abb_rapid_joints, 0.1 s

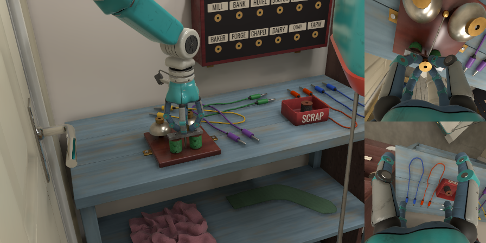R joints 58 -2 -43 57 40 -97 -37, 483 14 981, 0 0 -100, 0 100 0, 126, tips 0 -73 123, 72 0 123, 0 72 123, -72 0 123. L joints 3 83 -46 108 67 -52 -141, 250 504 879, -1 0 -100, 99 16 -1, 20, tips 0 16 122, 16 0 122, 0 -17 122, -17 0 123. Torso joints 618. Base. Camera -566 302 1324, 86 22 -45, 22 -97 -5
T_ROB_R: MoveAbsJ [58.3,-1.6,-43.5,57.5,40.5,-97.0,-36.9], vmax, fine, tool0;
T_ROB_R: g_MoveTo 126.1;
T_ROB_R: Set_thumb [0.0,-72.6,123.2];
T_ROB_R: Set_index [72.4,0.0,123.3];
T_ROB_R: Set_middle [0.0,72.4,123.3];
T_ROB_R: Set_ring [-72.4,0.0,123.3];
T_ROB_L: MoveAbsJ [2.9,83.5,-46.5,107.6,66.6,-52.1,-141.5], vmax, fine, tool0;
T_ROB_L: g_MoveTo 19.6;
T_ROB_L: Set_thumb [0.0,16.2,122.5];
T_ROB_L: Set_index [16.2,0.0,122.5];
T_ROB_L: Set_middle [0.0,-16.8,122.5];
T_ROB_L: Set_ring [-16.9,0.0,122.6];
Set_torso [618.3];
Set_base [0.0,0.0,0.0];

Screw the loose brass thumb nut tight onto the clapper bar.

T_ROB_R: MoveAbsJ [58.3,-1.6,-43.5,57.5,40.5,-97.0,-36.8], vmax, fine, tool0;
T_ROB_L: MoveAbsJ [2.9,83.4,-46.6,107.5,66.5,-52.0,-142.1], vmax, fine, tool0;
T_ROB_L: g_MoveTo 24.6;
T_ROB_L: Set_thumb [0.0,19.2,122.5];
T_ROB_L: Set_index [19.2,0.0,122.5];
T_ROB_L: Set_middle [0.0,-19.8,122.5];
T_ROB_L: Set_ring [-19.9,0.0,122.6];
Set_base [-0.2,0.0,0.0];
